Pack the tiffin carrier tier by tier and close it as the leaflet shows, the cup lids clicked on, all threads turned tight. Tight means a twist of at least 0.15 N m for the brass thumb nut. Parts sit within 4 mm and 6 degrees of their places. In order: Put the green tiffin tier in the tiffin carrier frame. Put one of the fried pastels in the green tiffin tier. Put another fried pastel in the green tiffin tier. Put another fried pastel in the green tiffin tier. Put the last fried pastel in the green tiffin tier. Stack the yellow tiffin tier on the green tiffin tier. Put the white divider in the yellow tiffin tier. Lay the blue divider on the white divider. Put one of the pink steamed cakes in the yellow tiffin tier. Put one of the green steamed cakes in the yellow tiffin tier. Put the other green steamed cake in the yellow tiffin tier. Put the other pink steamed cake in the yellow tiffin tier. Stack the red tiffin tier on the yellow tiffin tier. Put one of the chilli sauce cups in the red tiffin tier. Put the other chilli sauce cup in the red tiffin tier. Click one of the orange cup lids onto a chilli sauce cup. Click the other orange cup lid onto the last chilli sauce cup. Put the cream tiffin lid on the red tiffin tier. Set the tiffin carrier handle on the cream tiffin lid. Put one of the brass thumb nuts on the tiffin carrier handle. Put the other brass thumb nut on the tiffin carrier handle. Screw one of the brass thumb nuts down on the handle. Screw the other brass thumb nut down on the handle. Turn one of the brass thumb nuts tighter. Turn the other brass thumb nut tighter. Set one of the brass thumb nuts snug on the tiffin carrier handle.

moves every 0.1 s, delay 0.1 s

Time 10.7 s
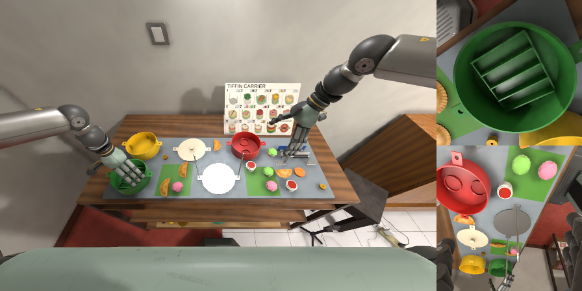C552 R558605344463593497525507404126t500425645i523574647m500574647r477574647e625524282 L394652329505600496418506557126t500599629i523402632m500402632r477402632e362545272 E500552

L500521498
L500513499
L500506499
hold
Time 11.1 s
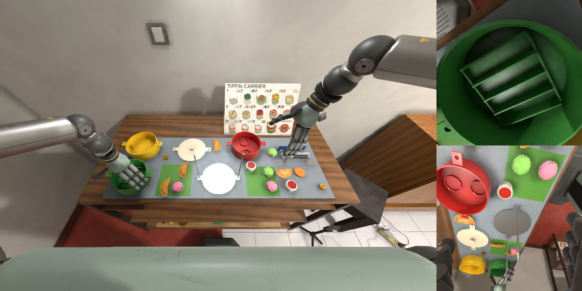C552 R559606344463593497525507404126t500425645i523574647m500574647r477574647e625524282 L394660329506600497418506556126t500599629i523402632m500402632r477402632e362550273 E500552

hold
hold
Lt500494505i500504502m500504502r500504502
Lt500492506i500506503m500506503r500506503
hold
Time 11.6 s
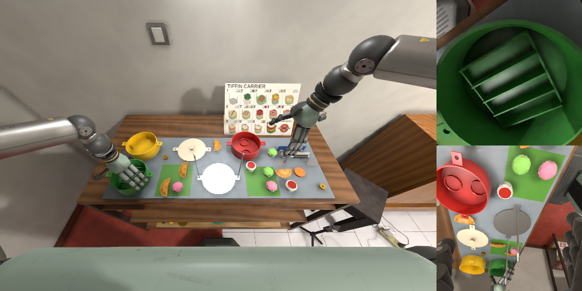C552 R559606344463593497525507404126t500425645i523574647m500574647r477574647e625524282 L394660329506600497418506556126t500597631i523404633m500404633r477404633e362550273 E500552

Lt500498501i500505503m500505503r500505503
Li500505504m500505504r500505504
Li500505504m500505504r500505504
Li500505504m500505504r500505504
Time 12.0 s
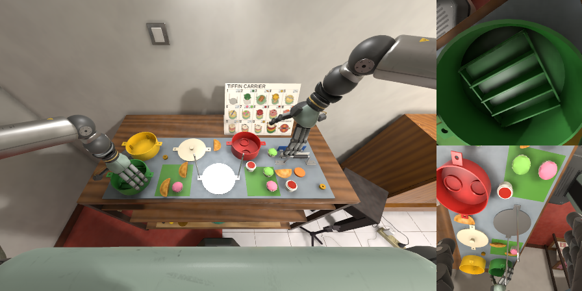C552 R558606344463593497525507404126t500425645i523574647m500574647r477574647e625524282 L394660329506600497418506556126t500593633i523411637m500410637r477411637e362550273 E500552

Li500505504m500501500r500505504
Lt500501500i500505504r500505504
Lt500501499i500506504m500499499r500506504
Lt500499500i500502501m500500501r500502501
Lt500490506i500506502m500505503r500505502
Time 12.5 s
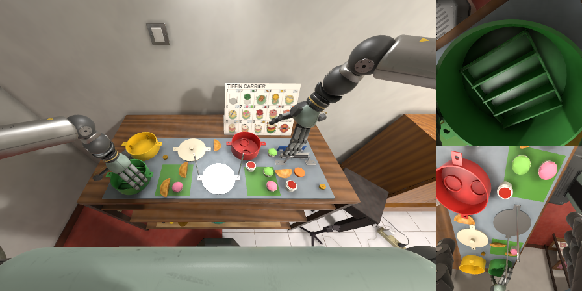C552 R558606344463593497525507404126t500425645i523574647m500574647r477574647e625524282 L394660329506600497418506556126t500595632i523416641m500411637r477416641e362550273 E500552

Lt500481511i500510504m500511506r500510504
Lt500475513i500514506m500514506r500514506
hold
Lt500477511i500514506r500514506
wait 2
L501494499
